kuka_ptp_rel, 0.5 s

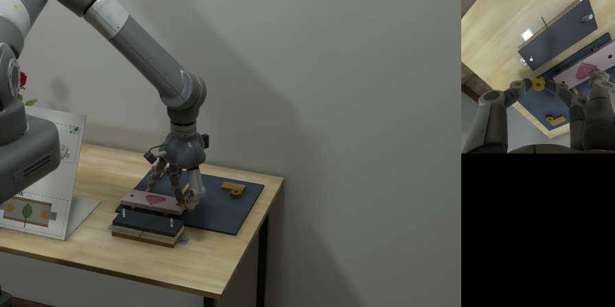R joints -28 72 -53 115 71 58 -158, 499 -142 852, 0 0 -100, 46 89 0, 24, tips 0 -24 175, 30 105 172, 0 23 177, -30 95 176. Torso joints 899. Camera -827 -979 1801, 78 42 -47, 48 -88 2

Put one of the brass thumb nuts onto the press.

PTP_REL {A1 0.27, A2 -0.42, A3 0.65, A4 3.36, A5 2.96, A6 -1.01, A7 -4.03}
GRIP(8.8)
SET_torso({t1 1.2})
